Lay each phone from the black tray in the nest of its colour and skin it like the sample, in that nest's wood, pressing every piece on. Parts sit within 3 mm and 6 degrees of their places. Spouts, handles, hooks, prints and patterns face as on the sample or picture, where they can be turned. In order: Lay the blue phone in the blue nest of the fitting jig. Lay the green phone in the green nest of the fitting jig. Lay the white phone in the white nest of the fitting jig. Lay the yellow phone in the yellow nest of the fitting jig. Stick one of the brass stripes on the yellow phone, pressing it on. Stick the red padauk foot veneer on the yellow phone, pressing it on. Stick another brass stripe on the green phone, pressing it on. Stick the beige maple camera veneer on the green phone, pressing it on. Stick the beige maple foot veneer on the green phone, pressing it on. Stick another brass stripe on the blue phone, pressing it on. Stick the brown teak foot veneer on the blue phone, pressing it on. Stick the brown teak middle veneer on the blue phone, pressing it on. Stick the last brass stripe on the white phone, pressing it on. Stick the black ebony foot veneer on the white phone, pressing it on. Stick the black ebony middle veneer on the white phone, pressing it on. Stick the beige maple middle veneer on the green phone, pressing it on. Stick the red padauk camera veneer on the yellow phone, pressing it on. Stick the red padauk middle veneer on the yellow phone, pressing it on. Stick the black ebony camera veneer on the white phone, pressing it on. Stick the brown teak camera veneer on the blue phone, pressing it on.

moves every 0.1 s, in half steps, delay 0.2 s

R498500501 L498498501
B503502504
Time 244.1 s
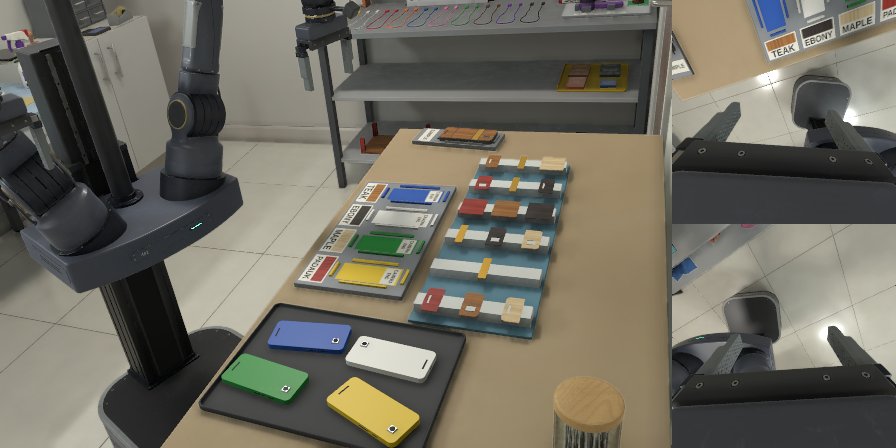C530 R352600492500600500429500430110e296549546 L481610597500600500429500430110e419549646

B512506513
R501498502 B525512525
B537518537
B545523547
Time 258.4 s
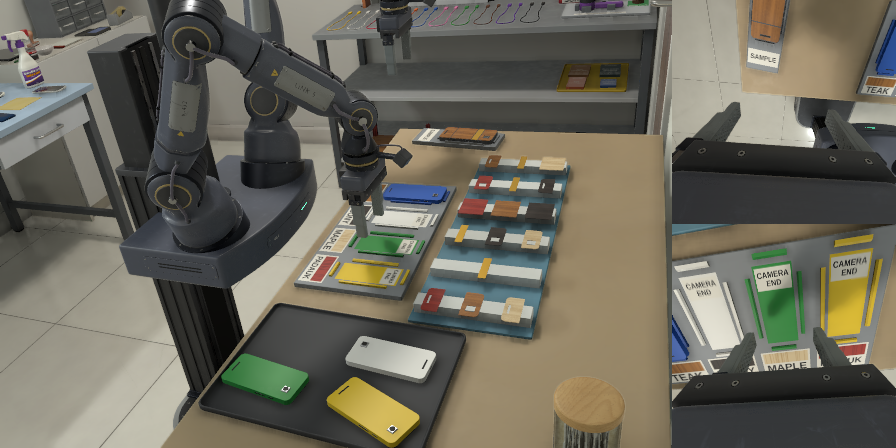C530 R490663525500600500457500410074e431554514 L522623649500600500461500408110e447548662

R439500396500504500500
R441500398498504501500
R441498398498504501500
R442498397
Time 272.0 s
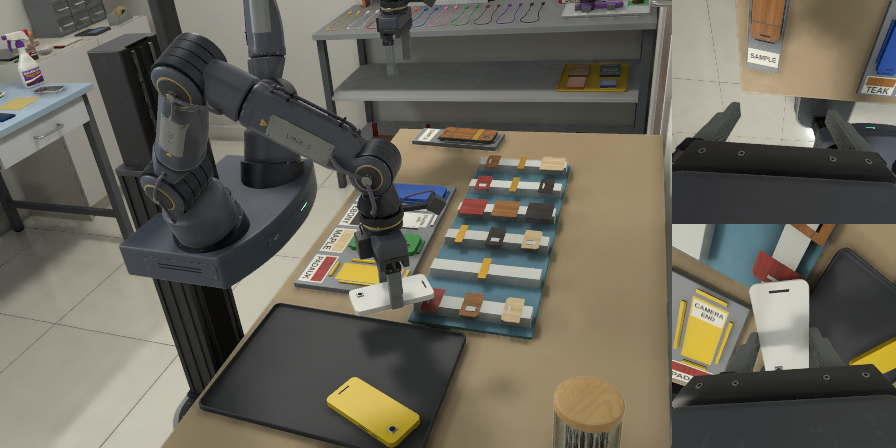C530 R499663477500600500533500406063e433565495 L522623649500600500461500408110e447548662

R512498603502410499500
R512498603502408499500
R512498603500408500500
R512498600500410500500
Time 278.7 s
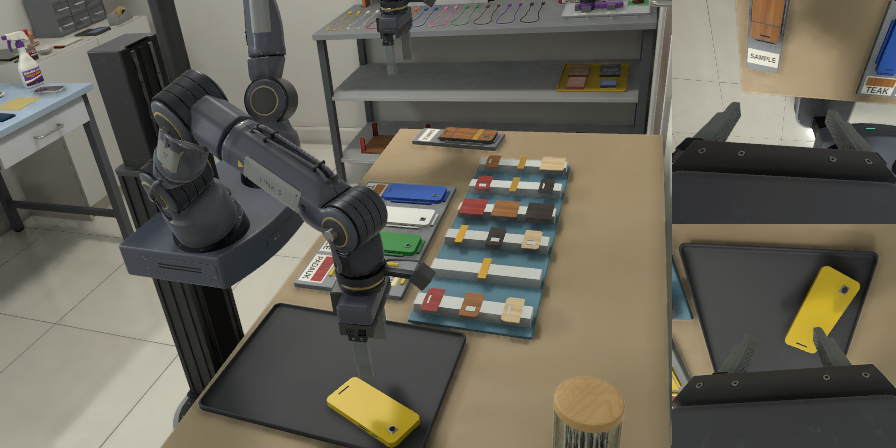C530 R488663429500600500459500409074e435580480 L522623648500600500461500408110e447548662

R495524479500546500500
R498512497499526498500
R498504501
R499498503
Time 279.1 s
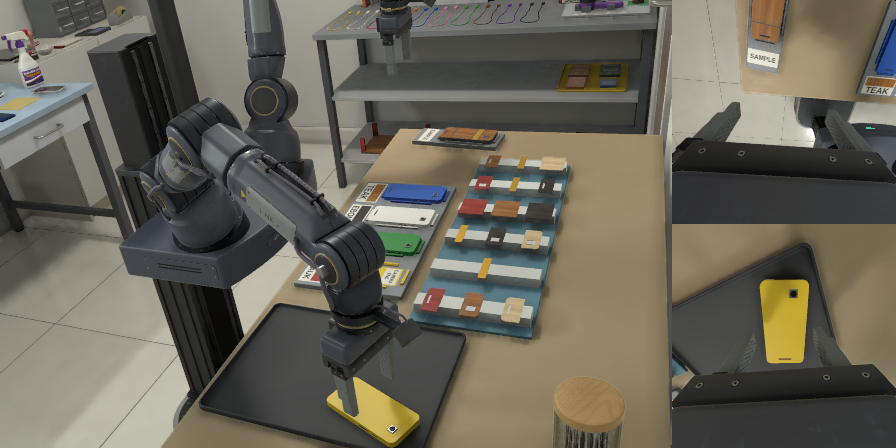C530 R486668420500600501429500430074e438586477 L522623648500600500461500408110e446548662

R499498503500500500500
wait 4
R499498503
hold
R499498503
hold
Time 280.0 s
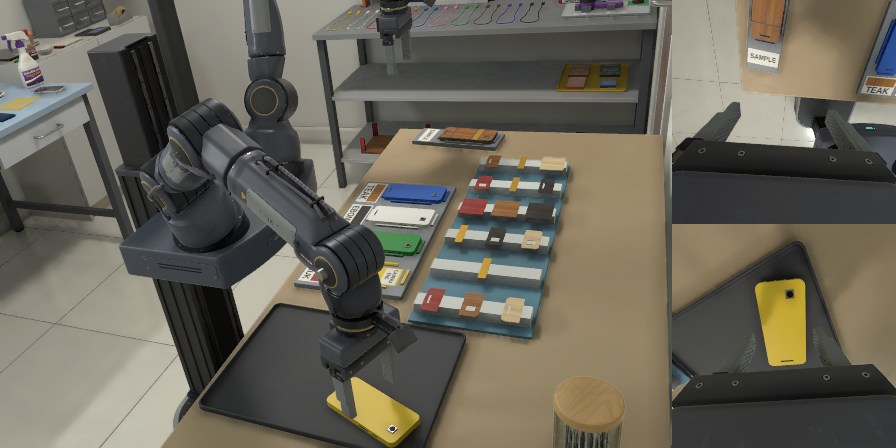C530 R487668421500600500428500431074e438586477 L522623648500600500461500408110e447548662

hold
R498512501
R497528502
R498532504
R498524501
R498514501
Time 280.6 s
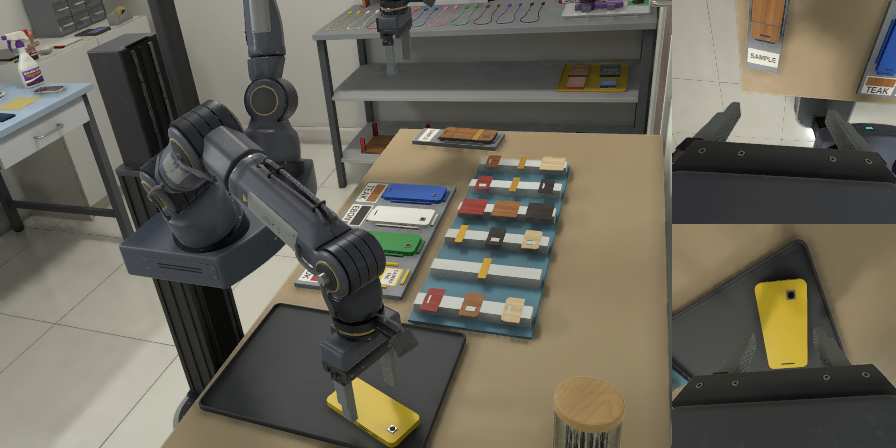C530 R486672421500600500428500431074e438587477 L522623648500600500461500408110e447548662

R498508501
hold
hold
R498498501500500500483
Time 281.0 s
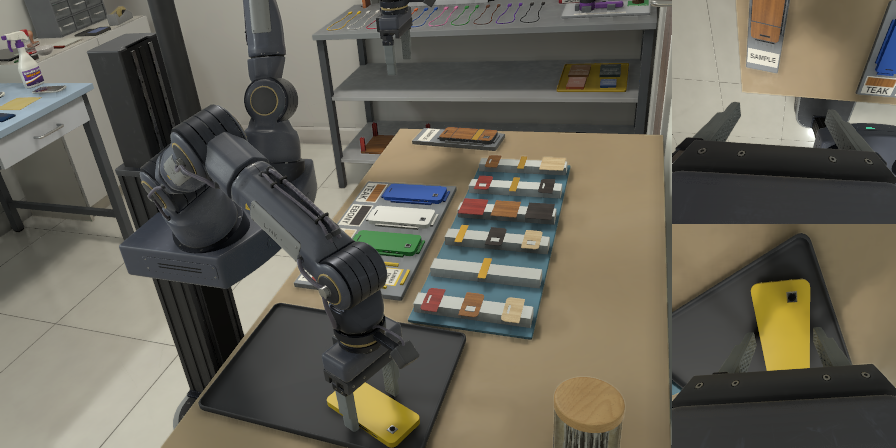C530 R486675421500600500428500431074e439588476 L522623648500600500461500408110e447548662

hold
hold
hold
hold
hold
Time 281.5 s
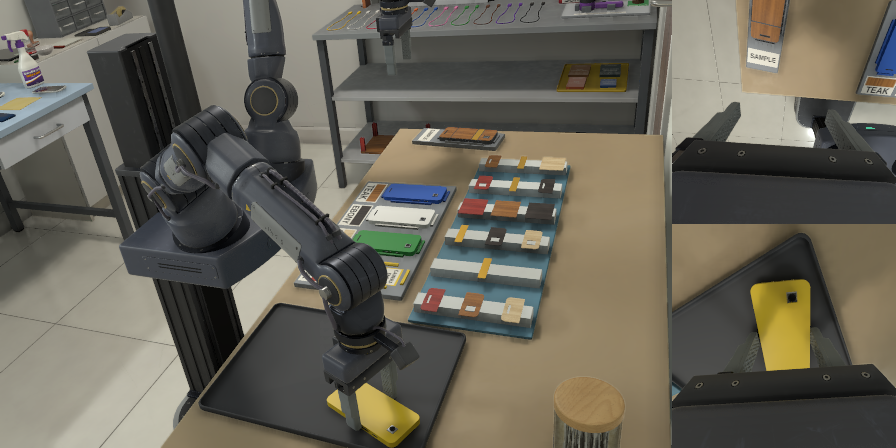C530 R486675421500600500428500431063e439588476 L522623648500600500461500408110e447548662

R498496501
R498482501500500500492
R498466504
R501450519500496500500
R501444540500492500500
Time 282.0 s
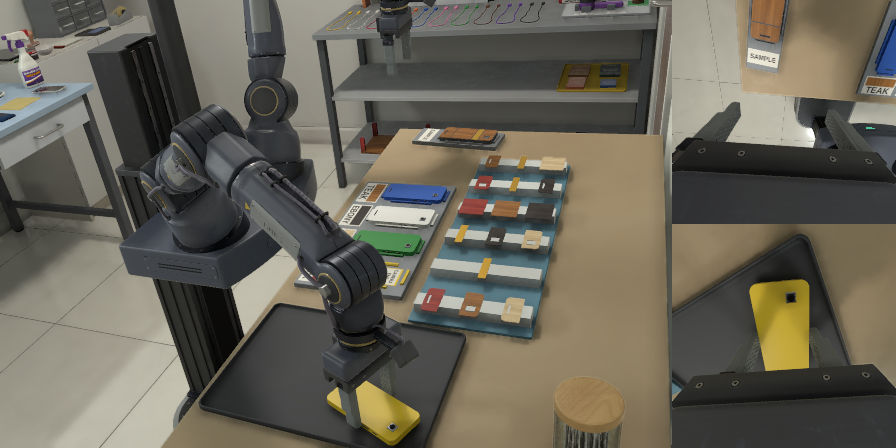C530 R486672421500600500428500431063e438587477 L522623648500600500461500408110e447548662

R503454573500490500500
R502470600500490500500
R501488613500488500500e473440542
R502494617500486500500
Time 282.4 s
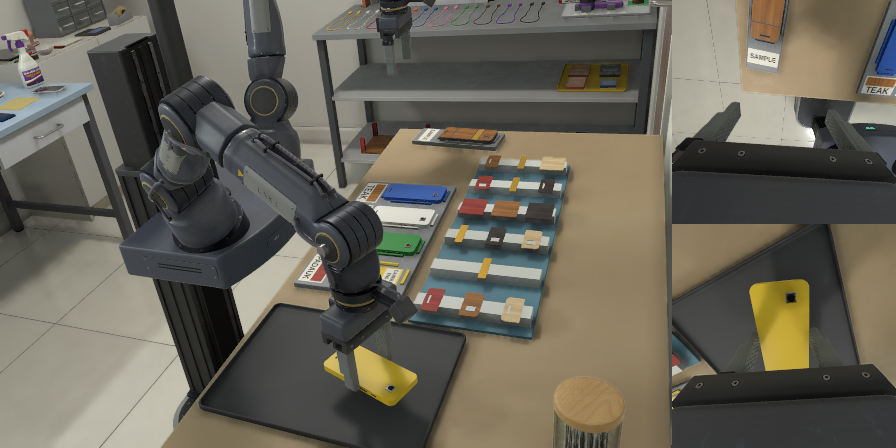C530 R487664434500600500432500426063e434575484 L522623649500600500461500408110e447548662

R501498615500486500500
R502496614500486500500
R502498614501484502500
R504498616501484502500
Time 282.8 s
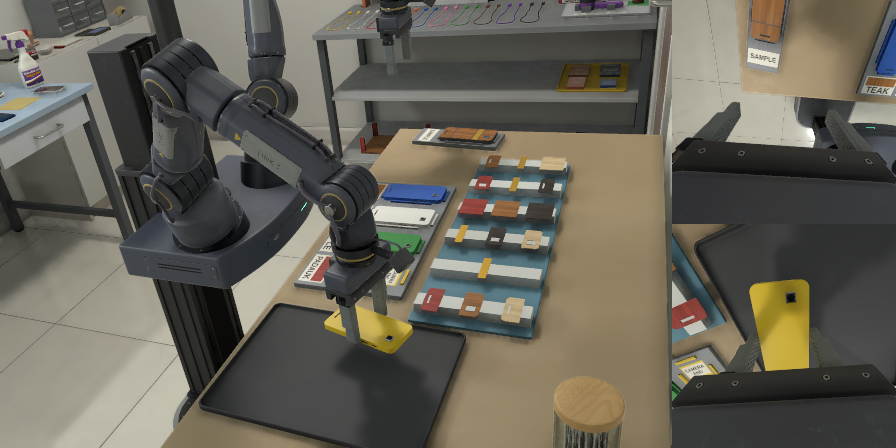C530 R488663455500600499439500421063e430566491 L522623649500600500461500408110e447548662

R502498614502486499500
R502498614502486499500
R502500614500486500500
R502504610500486500500
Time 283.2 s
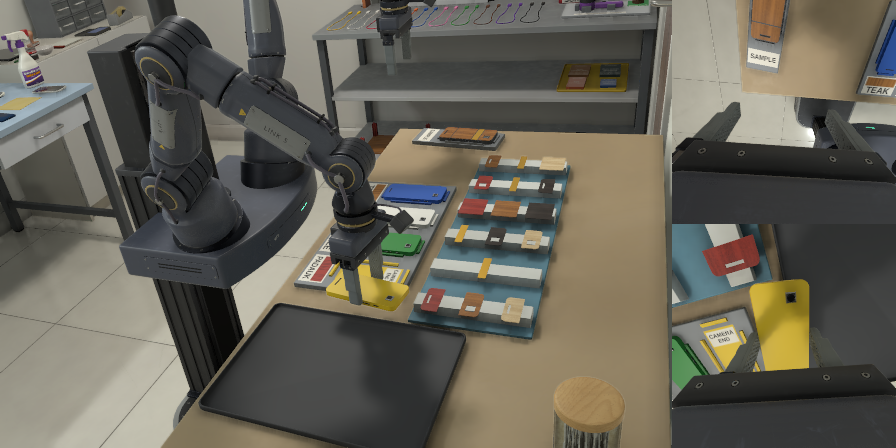C530 R489663483500600500449500414063e427559500 L522623649500600500461500408110e447548662

R502512600500486500500
R499520578501488502500
R499524549503490501500
R498522523502492499500
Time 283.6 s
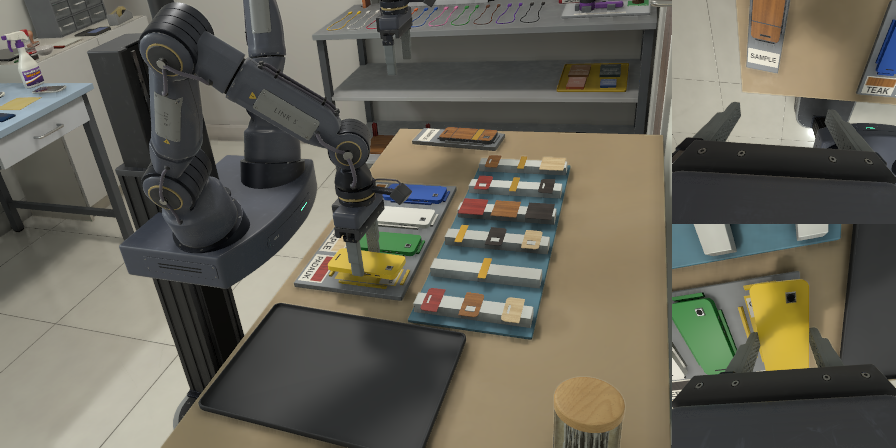C530 R489666503500600499458499409063e430557506 L522623649500600500461500408110e447548662

R498512504
R497504499500498500500
hold
hold
